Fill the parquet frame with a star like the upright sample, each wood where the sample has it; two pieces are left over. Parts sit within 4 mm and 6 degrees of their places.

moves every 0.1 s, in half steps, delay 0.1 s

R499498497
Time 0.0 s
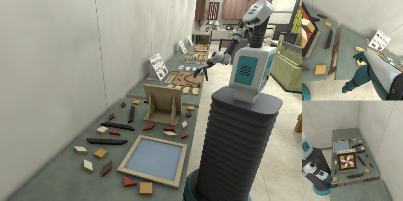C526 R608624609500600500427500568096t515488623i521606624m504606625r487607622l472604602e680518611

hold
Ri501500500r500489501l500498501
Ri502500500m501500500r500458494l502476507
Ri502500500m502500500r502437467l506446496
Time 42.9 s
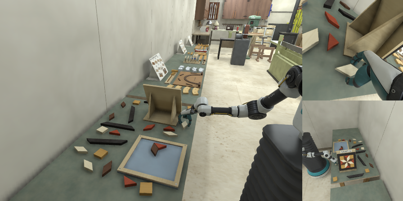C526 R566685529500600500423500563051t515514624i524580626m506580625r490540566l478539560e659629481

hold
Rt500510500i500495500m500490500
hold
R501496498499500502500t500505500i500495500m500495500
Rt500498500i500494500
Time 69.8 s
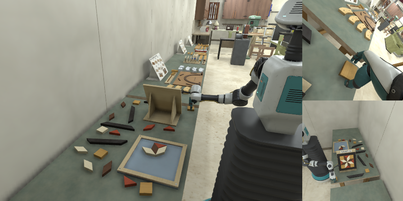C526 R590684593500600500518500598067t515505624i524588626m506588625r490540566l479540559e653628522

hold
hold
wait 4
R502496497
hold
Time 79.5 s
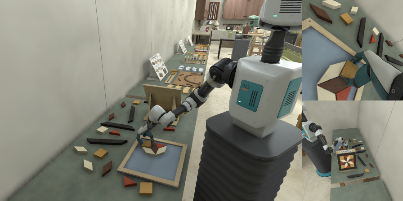C526 R497681466522597493408523531053t515512624i524579626m506579625r490542556l478542551e577625508

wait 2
Rt501512499i499493499m500495499
Rt500504500i500498500m500498500
R501498498t500499500i500501500m500501500
Rt500497500i500503500m500503500
Rt500496500i500505500m500505500
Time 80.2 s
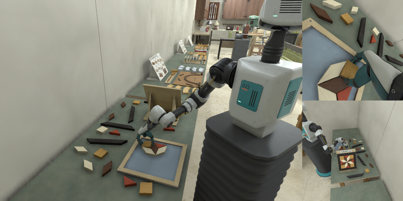C526 R497681466521597493408523531056t515510624i524580626m506581625r490542556l478542551e578626507

hold
Rt500499500i500503500r500498502l500499501
Rr500498506l501498505
Rt500501500r500500505l500499504
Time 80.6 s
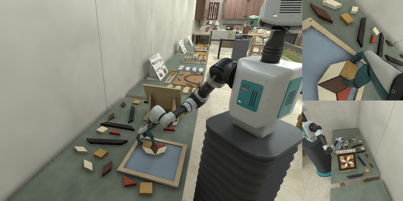C526 R497681466522597493408523531063t515507624i524585626m506585625r490541557l478541551e578625507

Rr500500503l500499503
R502498497r500500502l501498503
R506498494r500500502
R509496493r500500502l501499502
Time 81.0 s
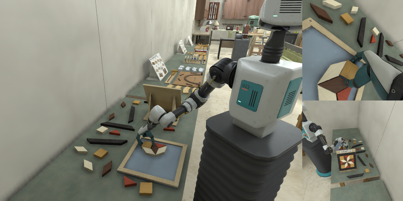C526 R498681466521597493408523531062t515508624i524585626m506585625r490541562l479539557e578625507

R505490496r500500502l500500502
R501482498r500500502
R498476499r500500502l500501501
R494470499l500501501
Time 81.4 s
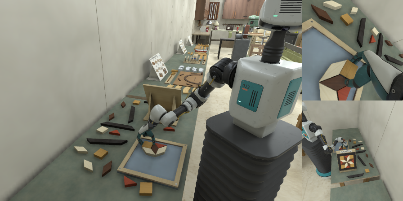C526 R498679466521597493408523531062t515508624i524585626m506585625r490541565l479538559e578625508

R480460498500498500500r500499501
R461452500500496500500
R432454504501492503500
R411464513502488504500
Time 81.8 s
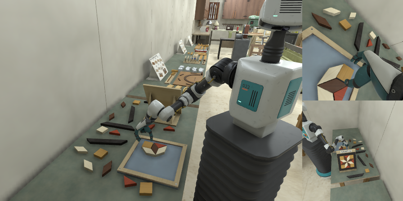C526 R493671466521597493407522529062t515508624i524585626m506585625r490540566l478539560e571619513

R399476522501484505500
R398486531502480508500
R401494542501474510500
R408500550501472510500
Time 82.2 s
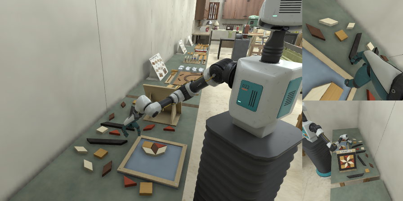C526 R476668470519598496404519520062t515508624i524585626m506585625r490540566l478539560e559615512

R413502560502468513500
R421506567502466513500
R427506573501464514500
R433508574499464513500
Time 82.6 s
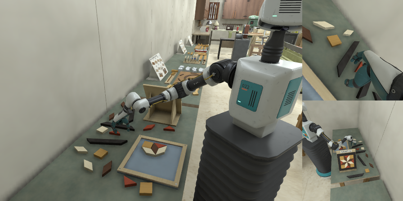C526 R456669483512599500401512496062t515508624i524585626m506585625r490540566l478539560e552611511

R439508576498464515500
R446510575499466513500
R458508563500470512500
R471506546499478509500
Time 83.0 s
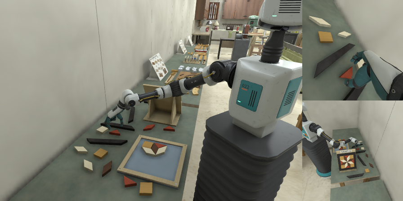C526 R445671497505600501403505475062t515508624i524585626m506585625r490540566l478539560e545608509

R485502526499486506500
R496498511
hold
R503496499
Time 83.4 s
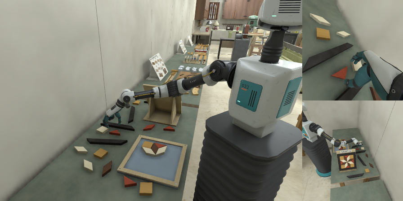C526 R440672503500600500406500465062t515508624i524585626m506585625r490540566l478539560e541607506

hold
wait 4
R505494499
hold
hold
